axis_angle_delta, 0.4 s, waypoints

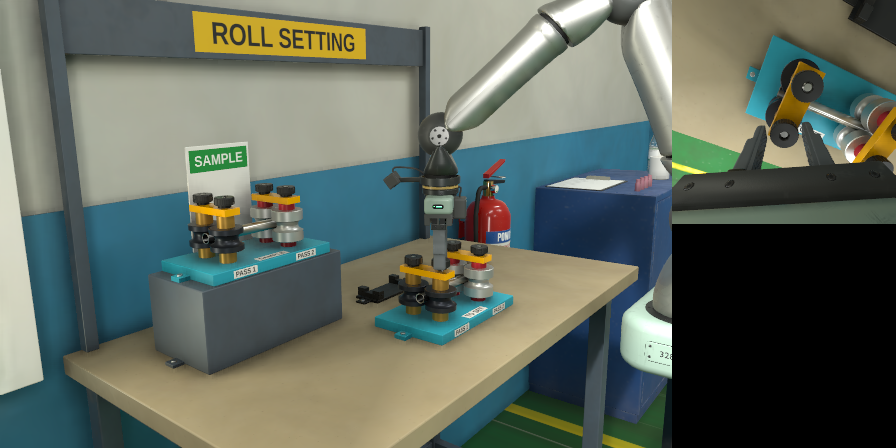R 237 -380 985, -1 0 -100, -88 -48 1, 42. Base. Camera 1135 193 1272, -72 -66 -20, -67 74 -3

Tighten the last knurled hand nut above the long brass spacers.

position: 0.0 0.0 0.0; rotation: 0.01 0.00 1.00 55.0
base: 0.0 0.0 0.0
